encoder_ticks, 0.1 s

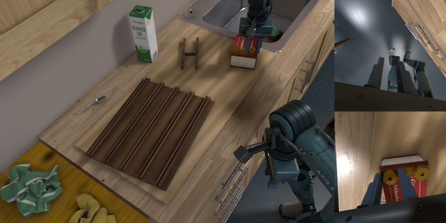R joints 87 83 -88 129 -91 89 147, 334 -332 99, 0 0 -100, 98 -19 1, 30. L joints 92 58 -73 115 99 -106 -123, 400 250 205, 1 0 -100, -1 -100 0, 24. Torso joints 449. Base. Camera 580 609 878, 7 -65 -76, -100 0 -8
3034,2987,1049,3511,1009,3065,3723,30,3098,2714,1213,3355,3170,845,653,24,449,0,0,2048

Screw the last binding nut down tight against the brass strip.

3019,2988,1064,3511,1008,3065,3415,30,3097,2714,1213,3355,3170,845,652,24,449,0,0,2048
